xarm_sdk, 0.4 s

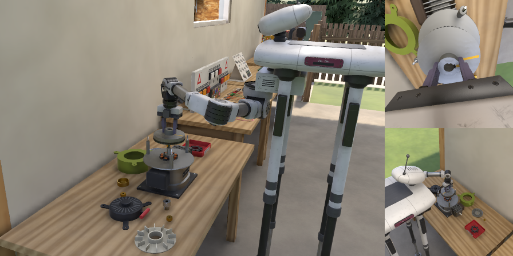R 622 136 278, 1 0 -100, -100 -1 -1, 44. Base. Camera -17 1576 850, 32 -89 -33, -94 -35 3
arm.set_servo_cartesian([621.7, 136.0, 277.7, -179.5, 0.2, -89.6])
arm.set_gripper_position(342)
base.move(0.0, 0.0, 0.0)

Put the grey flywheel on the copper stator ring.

arm.set_servo_cartesian([621.0, 136.1, 273.8, -179.6, 0.1, -89.7])
arm.set_gripper_position(266)
